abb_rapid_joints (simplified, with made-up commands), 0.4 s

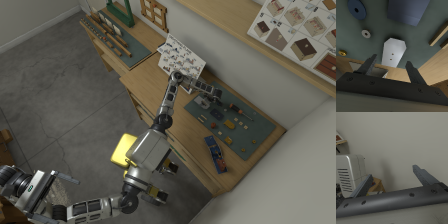R joints 59 145 47 71 -38 115 -158, -39 -273 683, 97 6 -24, 8 -99 7, 110. L joints 61 101 -82 97 -98 90 -27, 208 595 58, -37 17 -91, -42 -91 0, 79. Torso joints 437. Base. Camera 314 -164 1321, -23 41 -88, 93 37 -7
T_ROB_R: MoveAbsJ [58.5,145.3,47.4,70.6,-37.9,115.2,-158.3], v10, fine, tool0;
T_ROB_R: g_MoveTo 110.0;
T_ROB_L: MoveAbsJ [61.2,101.3,-82.3,97.0,-98.4,90.0,-27.4], v10, fine, tool0;
T_ROB_L: g_MoveTo 79.5;
Set_torso [436.7];
Set_base [0.0,0.0,0.0];

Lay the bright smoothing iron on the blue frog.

T_ROB_L: MoveAbsJ [58.8,99.1,-84.9,95.3,-98.9,85.2,-26.2], v80, fine, tool0;
Set_base [0.1,-0.1,0.0];
